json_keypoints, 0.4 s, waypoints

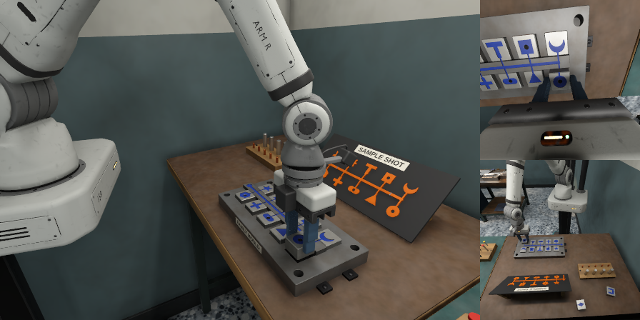R 535 -189 64, 0 0 -100, 24 -97 0, 39. Base. Camera 352 -566 400, 18 90 -40, 98 -22 -4
{"arm": {"points": [534.0, -188.3, 183.8, 527.5, -159.8, 63.7, 541.5, -217.6, 63.9]}, "base": [0.0, 0.0, 0.000]}

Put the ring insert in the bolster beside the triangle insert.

{"arm": {"points": [534.5, -188.6, 164.1, 532.7, -179.0, 44.1, 537.5, -198.4, 44.1]}, "base": [-0.1, 0.0, 0.001]}
